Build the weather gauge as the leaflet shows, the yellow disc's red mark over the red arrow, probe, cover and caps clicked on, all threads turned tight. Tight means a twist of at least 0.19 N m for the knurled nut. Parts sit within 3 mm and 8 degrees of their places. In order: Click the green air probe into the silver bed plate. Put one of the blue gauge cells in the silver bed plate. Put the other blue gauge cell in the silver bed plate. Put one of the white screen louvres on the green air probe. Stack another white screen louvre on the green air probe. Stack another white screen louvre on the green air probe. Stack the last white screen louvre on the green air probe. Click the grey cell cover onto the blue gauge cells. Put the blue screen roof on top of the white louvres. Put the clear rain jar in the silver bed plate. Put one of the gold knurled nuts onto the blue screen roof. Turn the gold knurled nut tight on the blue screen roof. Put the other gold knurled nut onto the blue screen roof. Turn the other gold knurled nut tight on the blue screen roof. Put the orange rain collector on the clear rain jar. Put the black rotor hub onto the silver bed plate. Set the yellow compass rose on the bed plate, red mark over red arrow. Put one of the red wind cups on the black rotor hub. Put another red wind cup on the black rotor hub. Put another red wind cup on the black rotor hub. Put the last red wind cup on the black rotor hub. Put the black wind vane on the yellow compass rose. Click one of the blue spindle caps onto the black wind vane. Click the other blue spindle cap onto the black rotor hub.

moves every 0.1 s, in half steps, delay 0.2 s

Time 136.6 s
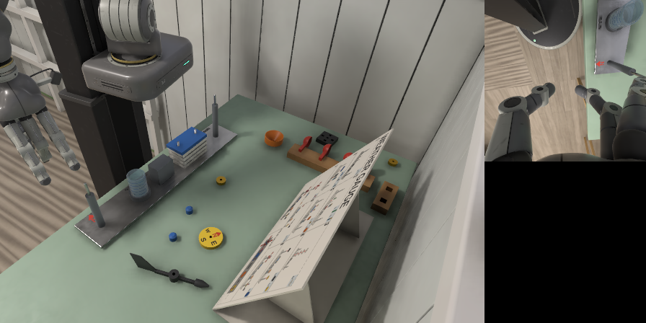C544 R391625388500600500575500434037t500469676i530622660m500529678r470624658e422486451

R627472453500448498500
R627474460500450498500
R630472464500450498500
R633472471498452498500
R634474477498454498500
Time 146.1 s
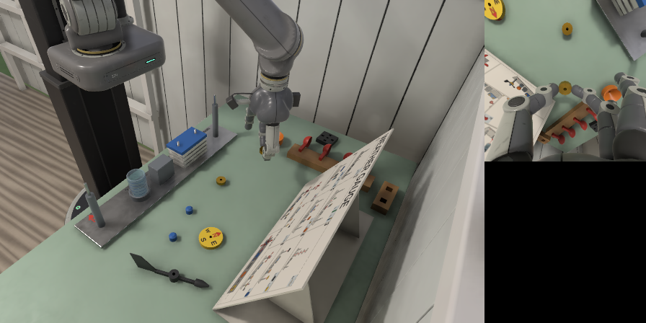C544 R513637408500600500490500599022t500476676i530597675m500522678r470597675e440510432

B478501470
R504502501 B489500485
hold
R504502501
hold
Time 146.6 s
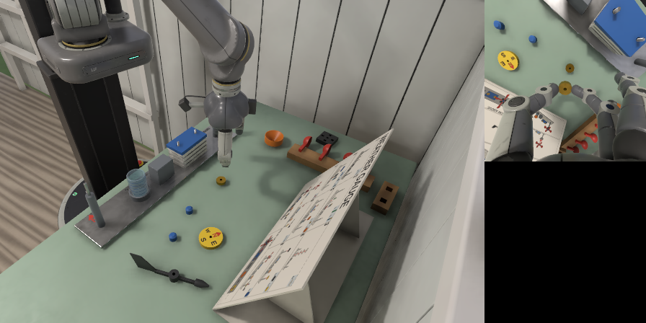C544 R493637403500600500502500600022t500476676i530597675m500522678r470597675e419510435

hold
hold
hold
R479494512500492500500
R456488525500484500500
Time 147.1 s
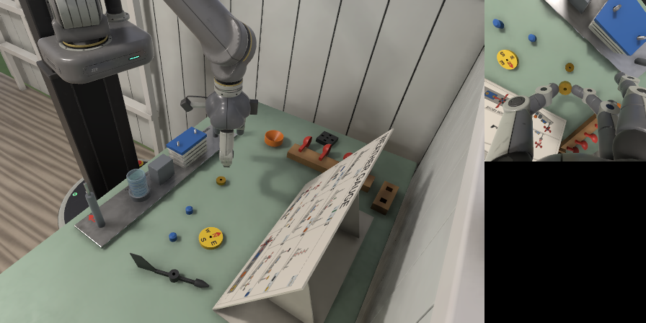C544 R493637403500600500502500600022t500476676i530597675m500522678r470597675e420510435

R432482539500476500500t500505498m500492497
R416480550500468500500t500507498i500499501m500490497r500499500
R406480556500466500500t500508497m500488496
R404484555502466500500t500509497i500498501m500486495r500498501
R418500550502468500500t500510497m500485495
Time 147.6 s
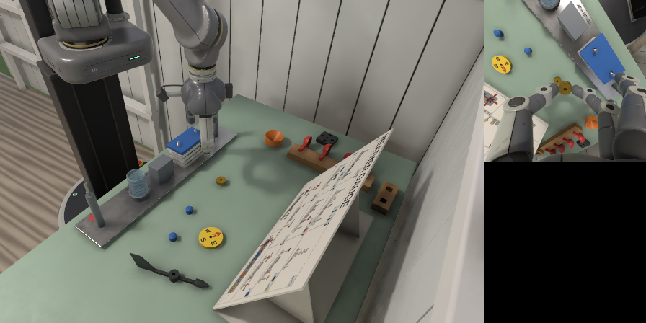C544 R477633412500600499480501598022t500476676i530597675m500521678r470596675e410502442

R434518539502474500500t500511496m500483494
R462532523502486502500
R484536509
R498524502t500509497i500499501m500486495r500499500
R500506500500500500500t500507498m500488496
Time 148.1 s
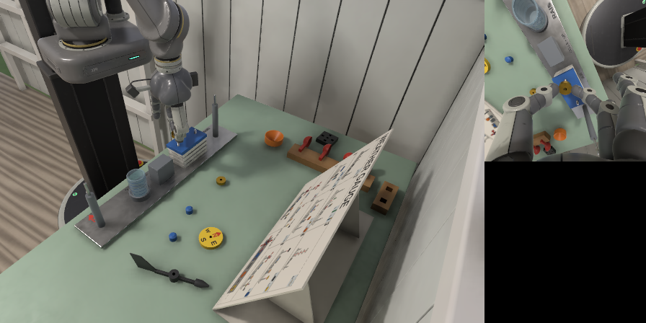C544 R459637423500600500459500591021t500477675i530595676m500521678r470595676e399494452

Rt500506498m500489496
Rt500504499m500493498
Ri500502499r500502499
R502502500r500503499
R504504501500498500500i500503499
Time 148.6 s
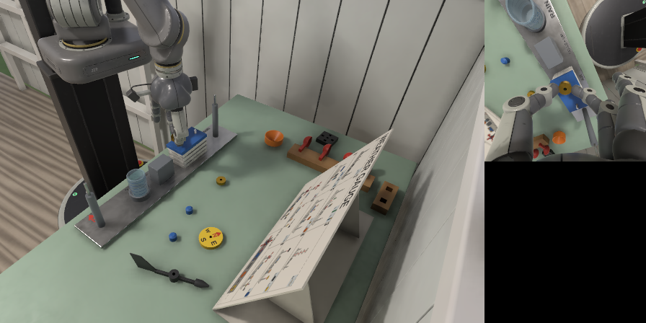C544 R459639423500600500459500591022t500476676i530594677m500521678r470594676e400495450

R506506499
R504508501
R500508500
R498506500
hold
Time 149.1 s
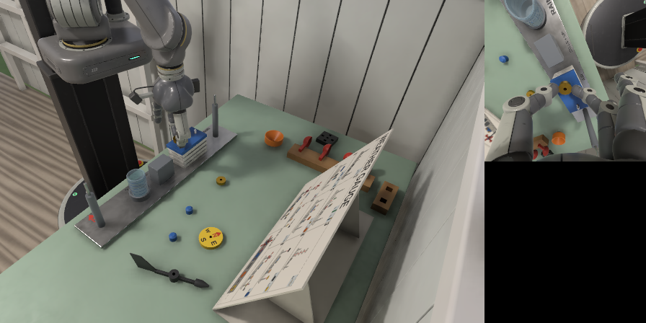C544 R460640423500600500458500591022t500476676i530597675m500521678r470597675e401496449

R500502500
hold
hold
hold
R500504500
R500508500
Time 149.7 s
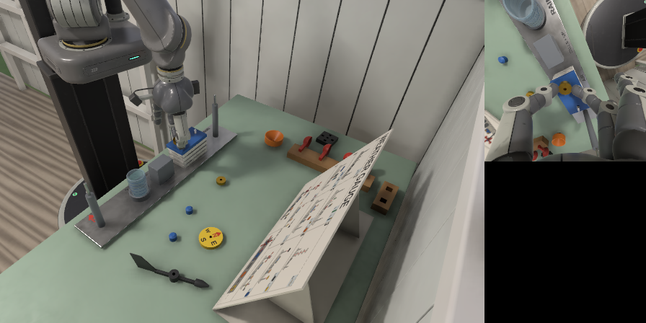C544 R460641423500600500458500591022t500476676i530597676m500521678r470597675e401496448

R500506500
hold
Rt500506498m500491497
Rt500507497i500499500m500489496r500499500
R500502500500504500500t500509497m500486495
R500502500500528500500t500510497i500498500m500485495r500498501
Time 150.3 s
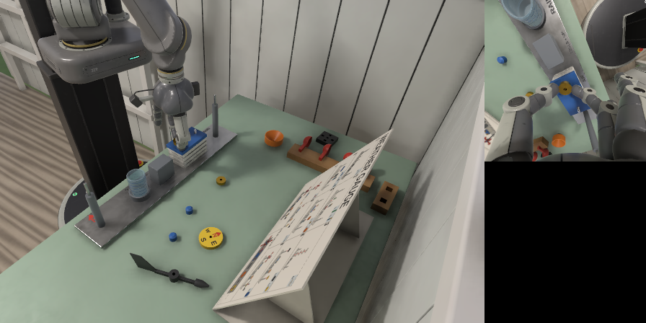C544 R460642423500600500458500591022t500476676i530597676m500521678r470597675e402497447

R500502500500558500500t500511496m500483494
R500502500500582500500
R500500500500600500500
R500500500500606500500m500484494
R500502500500606500500
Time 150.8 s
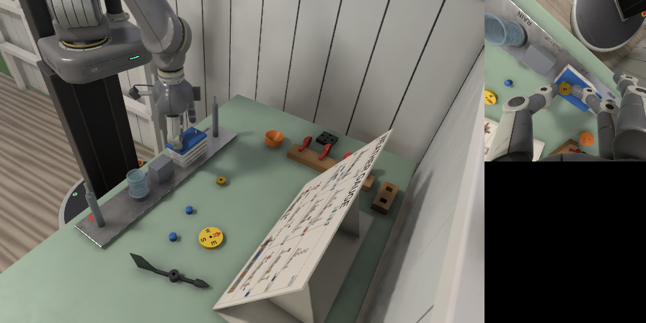C544 R460642423500600500507500600021t500476675i530595676m500521677r470595676e404496449

R500500502500606500500
R502500502500606500500
R502500502500606500500
R502500502500606500500
R502500502500604500500
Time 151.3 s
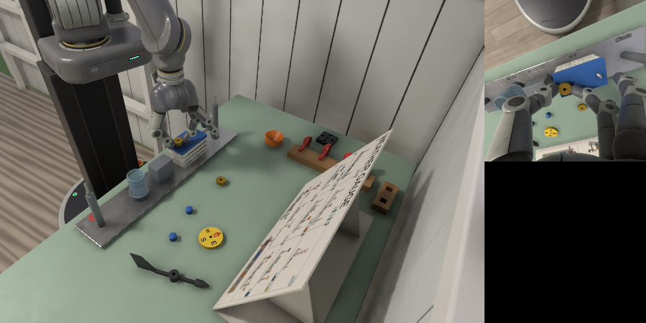C544 R460642422500600500590500544021t500476675i530595676m500520677r470595676e409495455

R502500502500604500500
R502500502500606500500
R504500501500606500500
R504500501500604500500
R504500501500604498500
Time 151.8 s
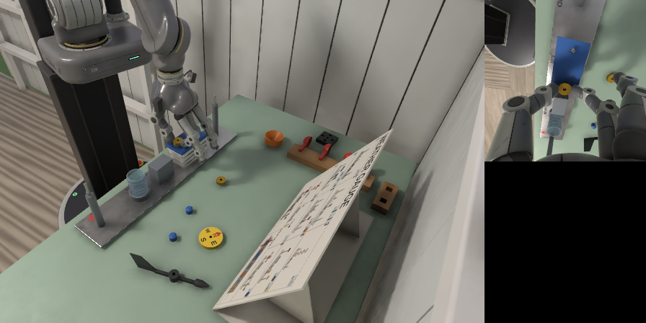C544 R460642422500600500584500446021t500476675i530595676m500520677r470595676e414494460

R504500501500606498500
R504500501500606500500
R504500501500606500500
R504500501498606500500
R504500499498604500500
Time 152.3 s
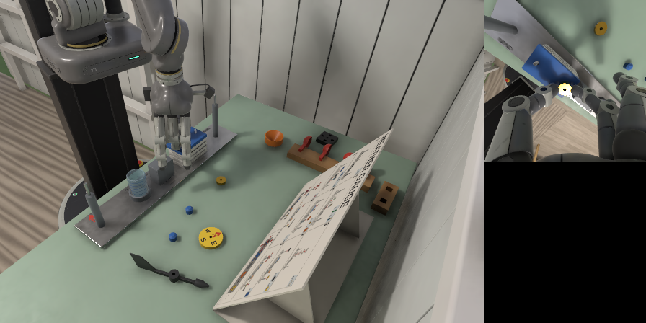C544 R459642422500600501497501400021t500476675i530595676m500520677r470595676e418494465

R504500499500602500500t500509497m500488496
R504500499500586500500t500503499m500495499
R504500499500560500500t500499500m500501500
R503502497500506500500t500498500m500501500
R501502496500452500500t500496500m500502499
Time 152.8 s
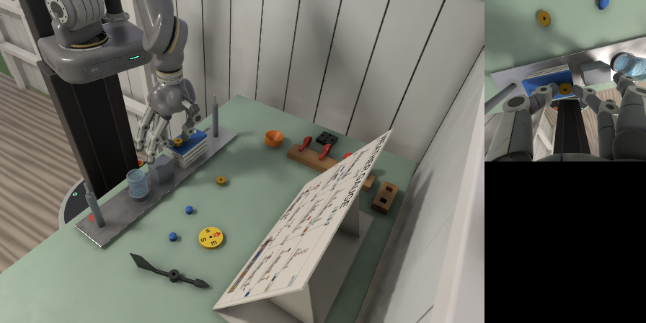C544 R459642423500600500419500442022t500476675i530595676m500522678r470595676e423495470

R498502498500418500500
R500500500500400500500i500502499m500502500r500502499
R500500500500394500500i500512494r500512494
R500500500500394500500i500520489m500502501r500519489
R500500500500396498500r500519488
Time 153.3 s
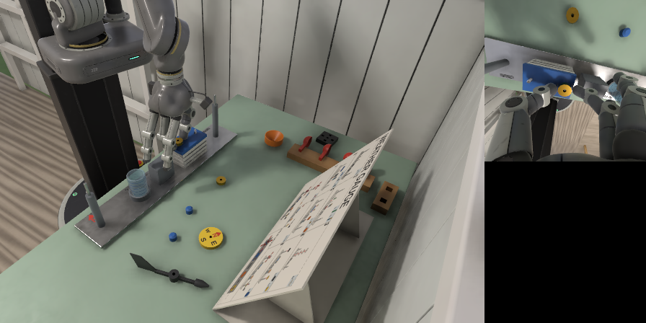C544 R460643422500600500467500406029t500472675i530596675m500524677r470596676e421495467

R500500500500396498500i500515490r500516489
R500500500500394500500i500511491m500501500r500512491
R502500502500394500500i500509493r500508493
R502500502500396500500r500505496
R500500500500396500500i500503498
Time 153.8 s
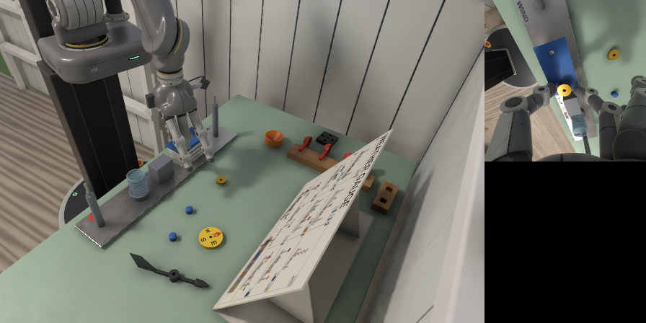C544 R460643422500600500565500424030t500472675i530620661m500526678r470621660e416494462

R498500500500396500500
R500500500500396500500
R500500500500394500500
R500500500500394500500i500501499
R500500502500396500500
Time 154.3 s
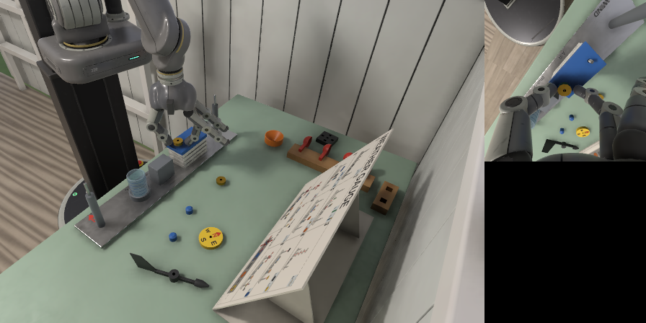C544 R460643423500600500599500516031t500472675i530624658m500526678r470625657e411494457

R500500502500396500500
R498500500500396500500i500502498
R498500500500396500500
R498500500500394500500
R500500500500396500500t500502500i500502498m500497500
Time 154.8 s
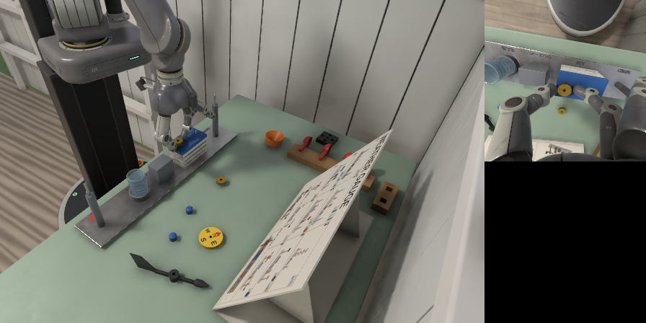C544 R460643423500600500537500593031t500472675i530623659m500526678r470625657e406495452

R500500500500416500500t500504500m500496500
R500500500500440500500m500496500
R500500500500466500500t500504500m500496500
Rt500499500m500496500
Rt500501500m500498500
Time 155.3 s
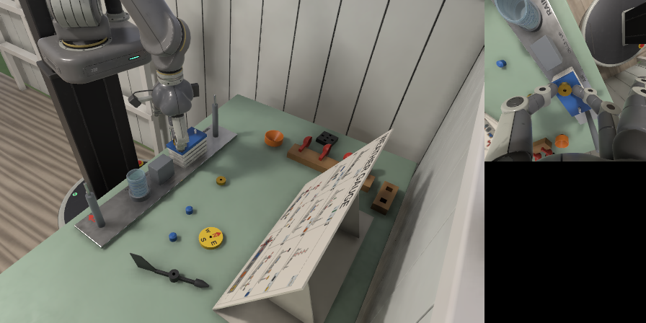C544 R459643423500600500460500592025t500474676i530622659m500523678r470625657e402497447

Rt500505498i500500499m500492497r500498501
R500500500500504500500t500510497i500496503m500486495r500494505
R500500500500528500500t500512496i500493506m500483493r500492506
R502498500500558500500i500493505r500492506
R502498500500582500500i500495504r500492506
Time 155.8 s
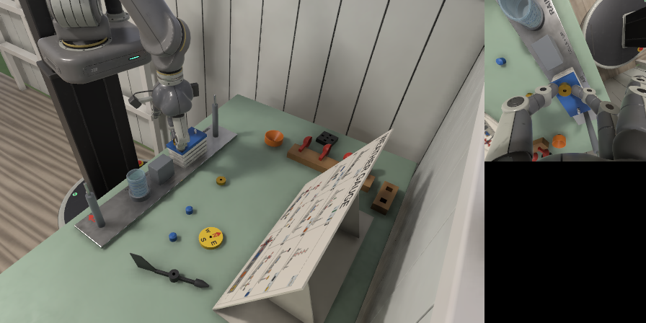C544 R459643423500600500462500592021t500476675i530617664m500521678r470621660e401497446

R500498500500598500500i500496503r500492505
R500498500500604500500i500494504m500484494r500492505
R502498500500606500500i500497502r500492505
R502498500500606500500r500492505
R500498498500606500500i500499501r500492505
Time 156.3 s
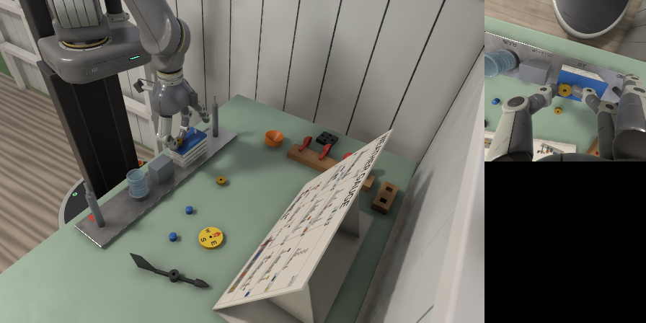C544 R460643423500600500546500589021t500476675i530608670m500520677r470609669e406496451

R500498498500606500500i500498501r500492504
R500498500500606500500r500492504
R500498500500604500500
R500498498500604500500i500498501
R500498498500606500500i500497502
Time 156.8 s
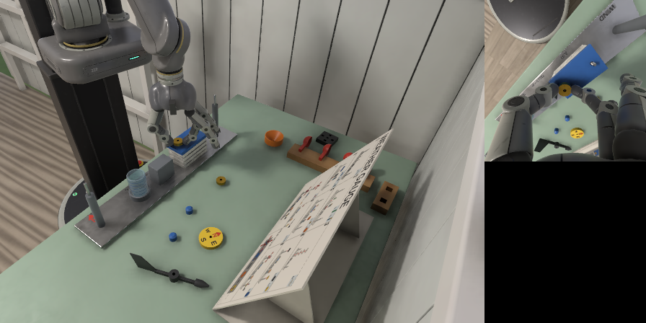C544 R460643423500600500600500505021t500476675i530605672m500520677r470597675e411495457

R500498500500606500500
R500498500500604500500
R500498500500604500500
R500498500500606500500i500501499
R500498500500606500500
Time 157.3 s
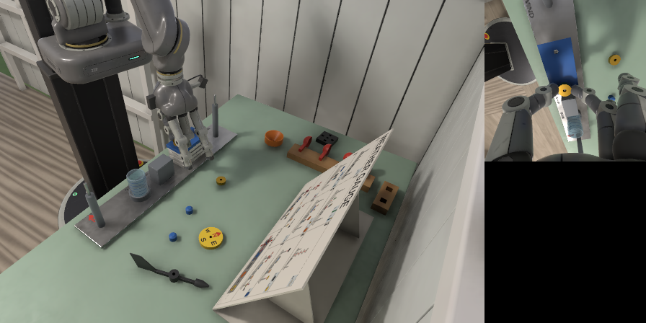C544 R460643422500600500556500417021t500476675i530603673m500520677r470595676e416494462

R500498500500606500500
R500498500500606500500i500498501
R500498500500604500500
R500498500500602500500t500509497m500487495
R500498500500586500500t500503499i500501500m500495498
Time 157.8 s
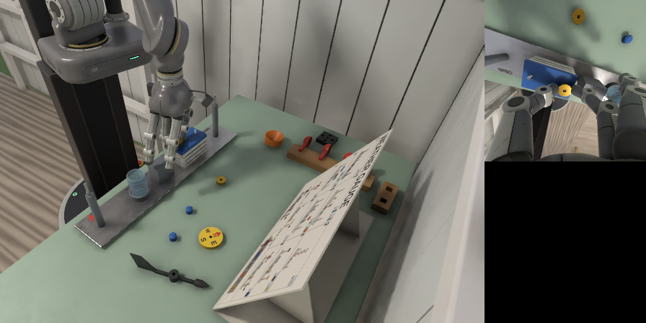C544 R459643422500600500457500410021t500476675i530603673m500520677r470595676e421494467

R500498500500558500500t500499500i500502499m500501500
R500498500500506500500t500498500m500502500
R500498500500454500500t500496500m500502500
R498498500500418500500t500497500
R500500500500400500500m500501500
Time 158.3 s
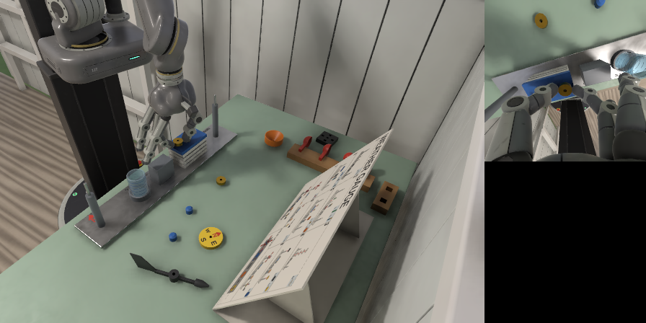C544 R460643422500600500422500438025t500474675i530603673m500523678r470595676e423495470

R500500500500394500500t500499500i500506496m500502500r500508496
R500500500500394500500i500512492m500502500r500517491
R500500500500396500500i500516488m500502500r500517490
R500500500500396500500r500516489
R500500500500394500500i500510492m500501500r500514489
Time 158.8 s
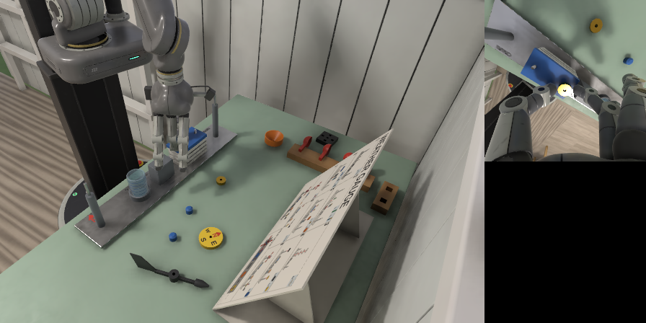C544 R460642422500600500508500400030t500472675i530611668m500525678r470606671e419494466

R500500502500394500500r500511491
R500500502500396500500i500504497r500508494
R500500500502396500500
R500500500502396500500i500501499
R500500500500396500500
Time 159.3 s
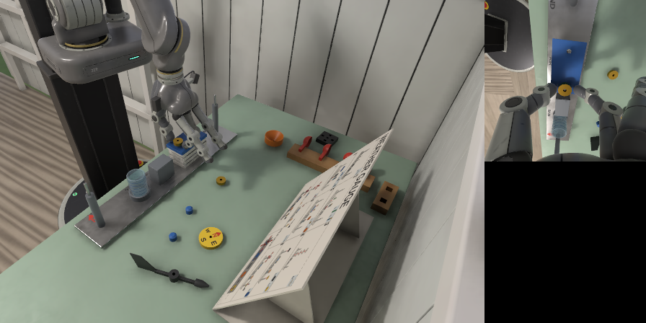C544 R460643423500600500590500456031t500472675i530624658m500526678r470624657e414494461

R500500502500396500500
R500500502500396500500
R500500500500394500500i500502498
R500500500500394500500
R500500500500396500500
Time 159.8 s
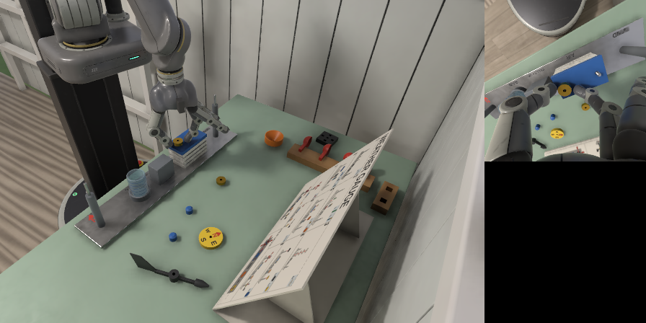C544 R460643423500600500584500554031t500472675i530623659m500526678r470625657e410495456

R498500500500396500500i500503497
R498500500500396500500
R500500500500398500500t500503500i500502498m500497500
R500500500500414500500t500504500m500495500
R500500500500438500500
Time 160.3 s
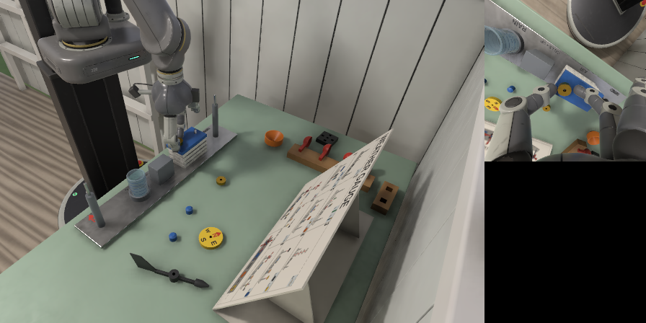C544 R459643423500600500497500600031t500472676i530623659m500526678r470625657e404496450

R500500500500468500500t500504500m500495500
R500500500500490500500t500499500m500495500
Rt500503499m500495498
Rt500507498i500499501m500489496r500496503
R500500500500506500500t500512496i500495504m500483493r500492507
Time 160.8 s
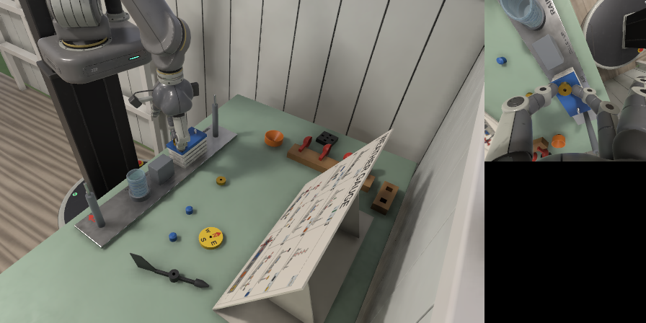C544 R459642423500600500458500591024t500474676i530622660m500522678r470625657e402497447

R500500500500530500500i500492506r500492507
R500500500500558500500t500512496i500491507m500483494r500492506
R500500500500582500500i500492506r500492506
R500498500500598500500i500492505r500493505
R500498500500604500500i500496503r500492505
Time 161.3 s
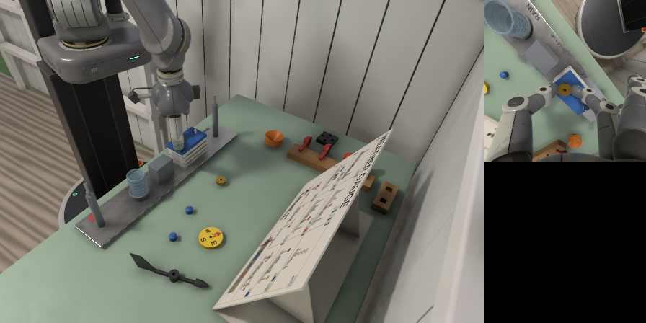C544 R460643423500600500489500599021t500475675i530614666m500520678r470615665e403496448

R500500500500604500500i500497502r500493505
R500500500500604500500i500496502r500494504
R500498500500606500500i500499501r500496502
R500498500500606500500i500498501r500501499
R500500500500604500500i500497501r500500499
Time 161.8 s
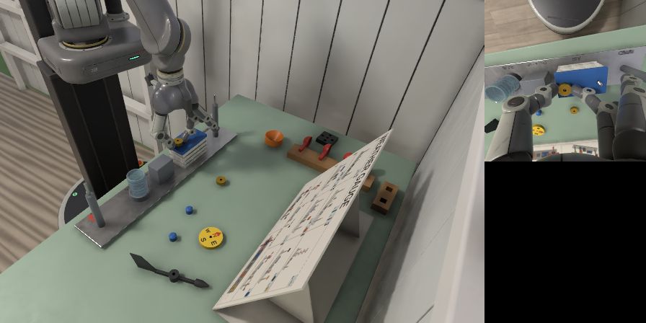C544 R460643423500600500578500562021t500476675i530605672m500520678r470605672e408495454

R500500500500604500500i500498501r500497501
R500498500500604500500i500497501
R500498500502606500500i500496502r500494503
R500500500502606500500i500496502r500494503
R500500500500604500500i500496502r500494503
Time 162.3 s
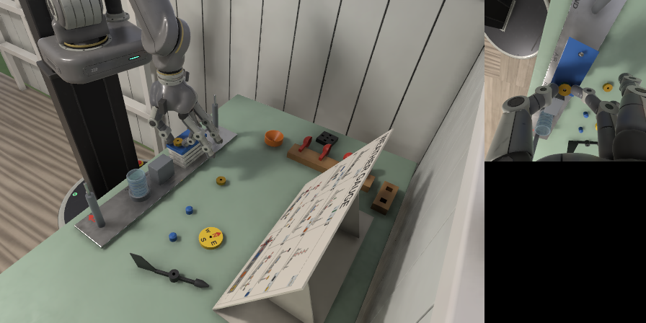C544 R460643422500600500594500465021t500476675i530602673m500520678r470601673e413494459

R500498500500604500500
R500498500500606502500
R500498500500604502500i500497501
R500498500500604500500
R500498500500604500500
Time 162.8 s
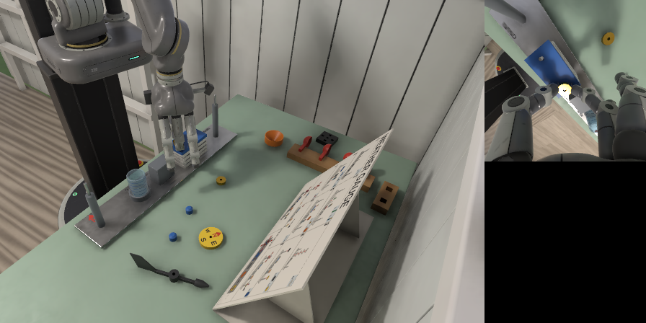C544 R460643422500600501518501402021t500476675i530598675m500520678r470595676e418494464

R500498500500604500500
R500498502500602500500t500509497i500499500m500486495
R500498502500586500500t500503499i500499500m500495498
R500498500500558500500t500499500i500501500m500501500
R500500500500506500500t500498500i500501500m500502500
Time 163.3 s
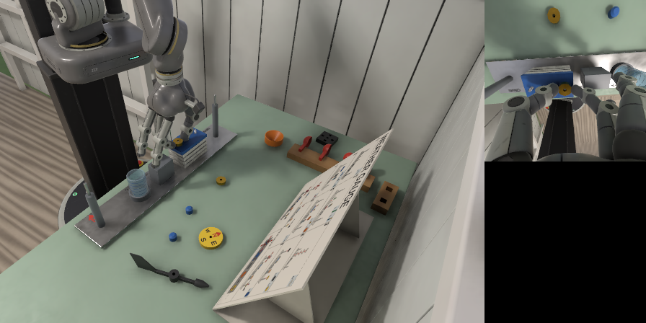C544 R459643423501600501427501431022t500476675i530595676m500521678r470595676e422495469

R500500500500454500500t500496500m500502500
R500500500500418500500m500502500
R500500500500400500500t500498500
R500500500500396500500i500505497m500502500r500505497
R500500500500396500500i500515492m500502500r500515492
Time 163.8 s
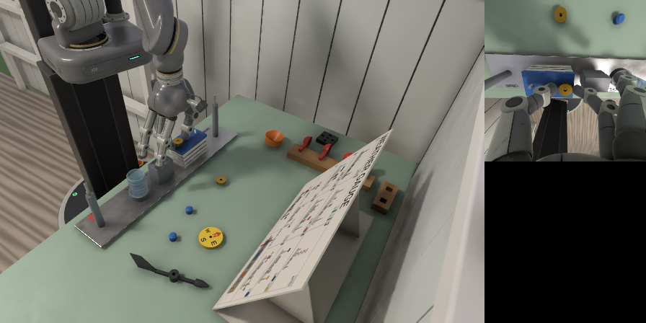C544 R459643423500600501449501414029t500472676i530596676m500524678r470595676e422494469

R500500500500394500500i500519489r500519489
R500500500500394500500i500519488r500519488
R500500500500396500500i500514489r500515489
R500500500500396500500i500510492r500511491
R500500500500396500500i500506495
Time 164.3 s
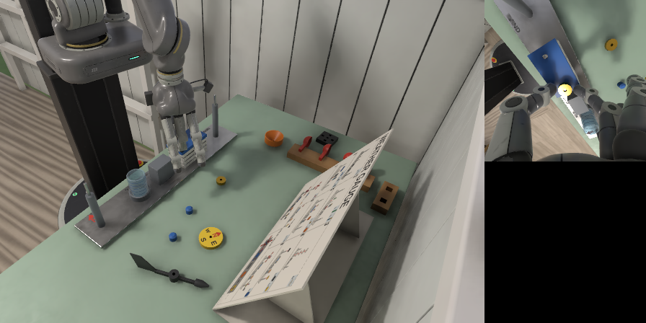C544 R460643423500600500548500412031t500472676i530616664m500526678r470615665e417494464

R500500500500396500500i500504497
R500500500500396500500r500502498
R500500502502396500500
R500500502502396500500
R500500500500396498500
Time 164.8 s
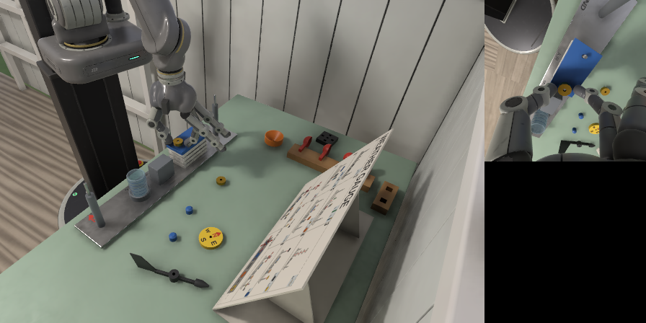C544 R460643423500600500600500496031t500472676i530625657m500526678r470624657e413494459

R500500500500396498500
R498500500500396500500
R500500500500396500500
R500500500500396500500
R498500500500396500500
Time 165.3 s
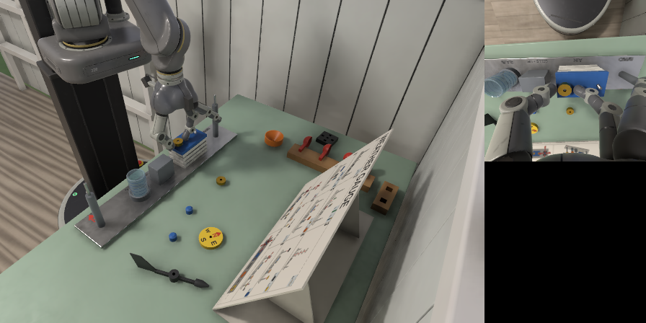C544 R460643423500600500556500583031t500472676i530624657m500526678r470625657e408495453

R498500500500398500500t500503500m500496500
R500500500500416500500t500504500m500494500
R500500500500438500500t500504500
R500500500500466498500t500499500m500494500
Rt500503499m500495498r500499501
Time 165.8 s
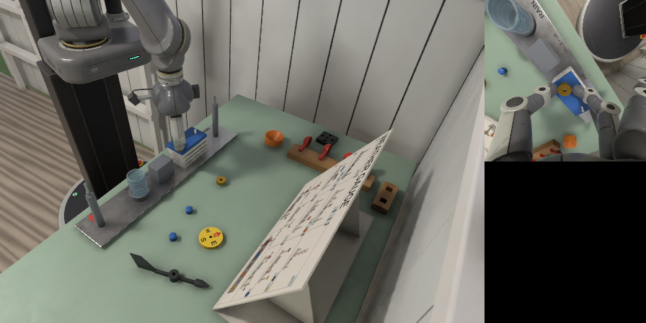C544 R459643423500600500468500595025t500474676i530624657m500522678r470625657e403497448

R500498502500500500500t500507498i500496503m500488496r500495504
Rt500512496i500492507m500483493r500493506
R500500500500504500500i500490508r500492506
R500500500500528500500t500513496i500492506m500483493r500492506
R500498500500558500500t500512496i500494505r500492506
